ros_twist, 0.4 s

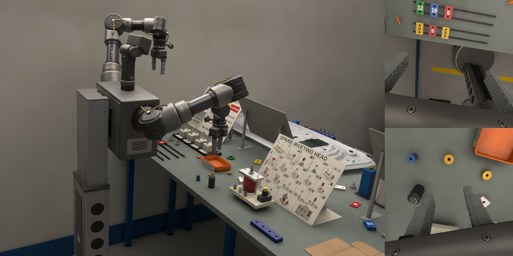R 496 -97 165, 1 0 -100, 88 48 1, 42. L 389 420 462, 0 0 -100, 0 -100 0, 110. Base. Camera -649 -1840 961, 47 82 -32, 88 -47 7

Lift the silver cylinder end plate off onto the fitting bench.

right_twist: {linear: {x: 0.038, y: -0.210, z: 0.084}, angular: {x: 0.01, y: 0.00, z: -0.42}}
right_gripper: {position: 0.075}
left_twist: {linear: {x: 0.000, y: 0.000, z: 0.000}, angular: {x: 0.00, y: 0.00, z: 0.00}}
left_gripper: {position: 0.110}
cmd_vel: {linear: {x: 0.000, y: 0.000}, angular: {z: 0.000}}
